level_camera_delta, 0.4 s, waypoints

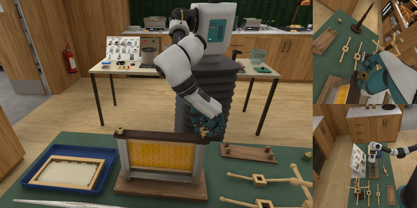R 137 335 421, -1 100 0, 95 1 -32, 22, tips 15 29 124, 24 66 125, 6 66 125, -10 43 56, -22 41 51. Base. Camera 599, -1 50 87, 100 2 0

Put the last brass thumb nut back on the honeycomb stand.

R498506500499500499485t501512497i499493498m500494498r499500500l501499501 B500500500
